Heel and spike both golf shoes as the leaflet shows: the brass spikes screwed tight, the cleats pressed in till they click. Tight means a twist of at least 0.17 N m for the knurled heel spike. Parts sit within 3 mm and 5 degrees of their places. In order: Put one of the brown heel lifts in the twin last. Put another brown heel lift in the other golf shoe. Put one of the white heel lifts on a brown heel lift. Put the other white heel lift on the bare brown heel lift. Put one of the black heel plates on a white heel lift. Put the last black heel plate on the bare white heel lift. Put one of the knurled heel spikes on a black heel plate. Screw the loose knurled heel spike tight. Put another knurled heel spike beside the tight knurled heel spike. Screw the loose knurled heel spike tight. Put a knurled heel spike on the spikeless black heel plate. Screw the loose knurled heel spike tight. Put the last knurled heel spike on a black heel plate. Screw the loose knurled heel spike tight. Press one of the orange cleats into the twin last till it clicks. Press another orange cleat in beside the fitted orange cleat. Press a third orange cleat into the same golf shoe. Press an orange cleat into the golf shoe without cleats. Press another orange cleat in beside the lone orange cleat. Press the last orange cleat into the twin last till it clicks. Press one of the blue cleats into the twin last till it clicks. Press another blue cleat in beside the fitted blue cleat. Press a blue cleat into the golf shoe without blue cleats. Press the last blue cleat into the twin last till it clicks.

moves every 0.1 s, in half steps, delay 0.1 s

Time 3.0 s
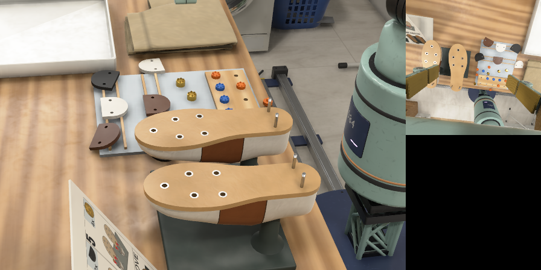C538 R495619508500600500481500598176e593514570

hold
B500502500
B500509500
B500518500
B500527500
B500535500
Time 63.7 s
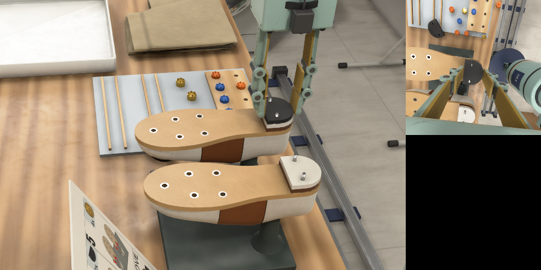C538 R543670496500600500598500519054e631507493

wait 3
R503504501
R502504499
R501506497
hold
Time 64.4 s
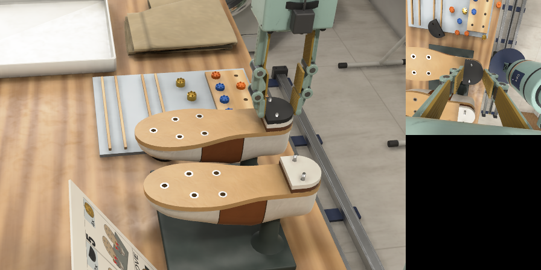C538 R543670496500600500598500519054e631507493

R498504501
R499506503
R501506502
R503504501
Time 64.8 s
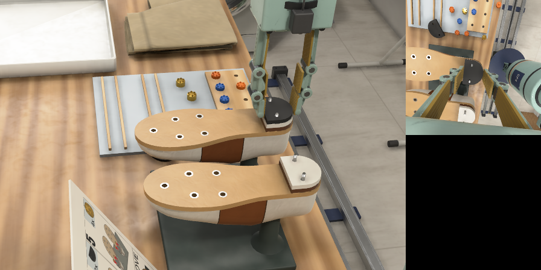C538 R542670496500600500598500519054e631507493

R504504503
R505506502
R506506499
hold
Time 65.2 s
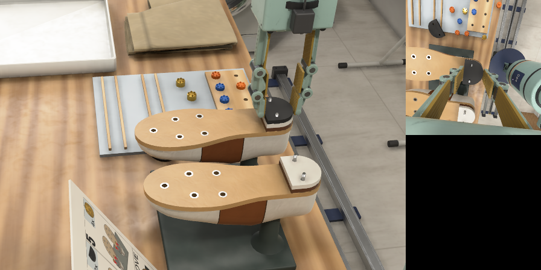C538 R543670496500600500598500519054e631507493

R506504499
R508506498
R507506496
R506506495
R504506494
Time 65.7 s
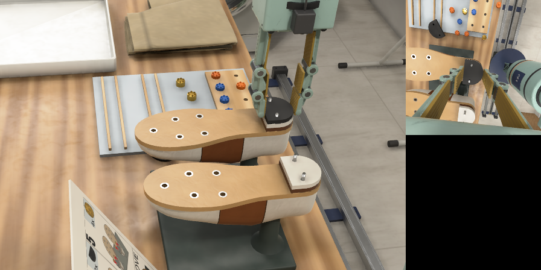C538 R543670496499600500598501519054e632507493

R503506496499500498500
R499506498
R498506501498502501500
R496506502
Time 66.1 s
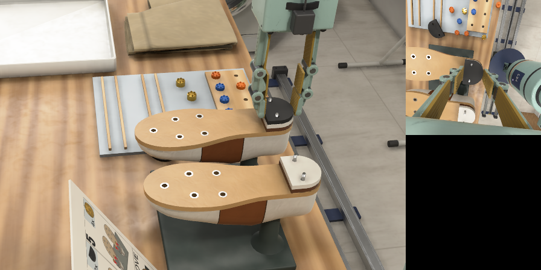C538 R543670496500600501598500519054e631507493

hold
R499504503
R498504501
R497506499
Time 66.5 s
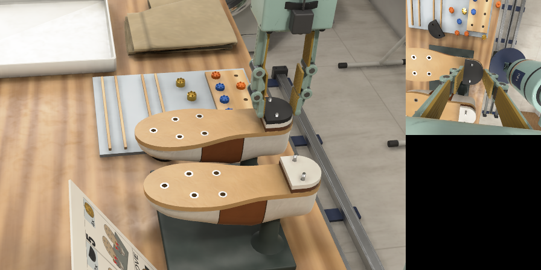C538 R542670496500600500598500518054e631507493

hold
R496504502
R495504503
hold
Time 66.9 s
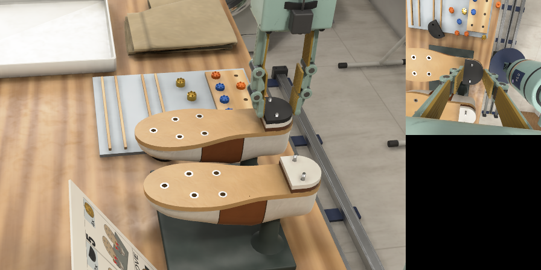C538 R542670496500600500598500518054e631507493

R494506505
hold
R495504507
R499504503500500500500
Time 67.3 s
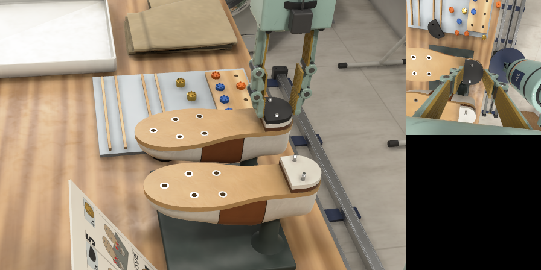C538 R542670496500600500598500518054e630507493

R501504502
R503504501501500497500
R502502499
R503500496
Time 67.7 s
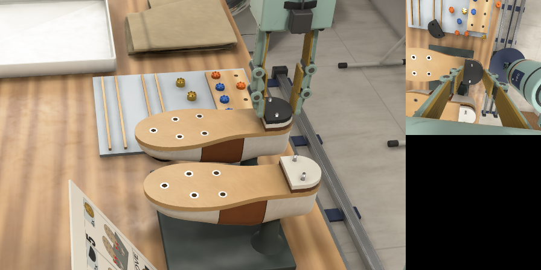C538 R542670496501600500598499518054e630507493

R503498496
R501500497500498500500
R499502498
R499504498
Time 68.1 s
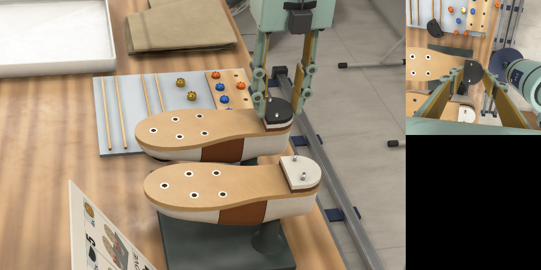C538 R543670496502600501598498518054e630507493

R499506498
R500506496
R498506492
hold
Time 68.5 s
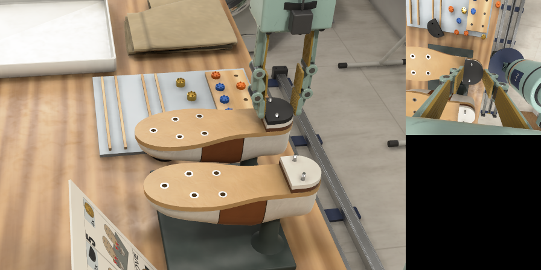C538 R543670496501600501598499519054e630507493

R497504495
R497504499
R498504501500502500500
hold
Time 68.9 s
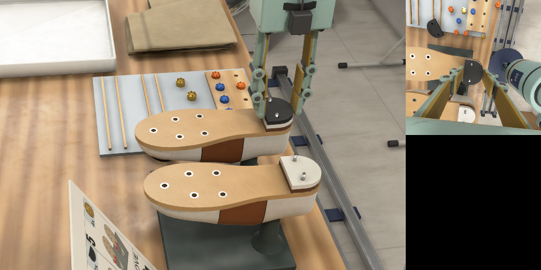C538 R543670496502600501598498519054e630507493

R501504502
R501500502
R501498502
R501500502
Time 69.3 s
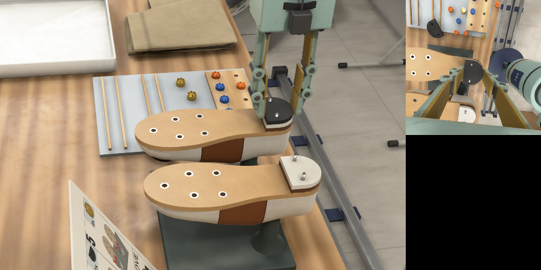C538 R543670496501600501598498518054e630507493

R501502502
R500504500
R500506500
hold
R501506502
R500506504
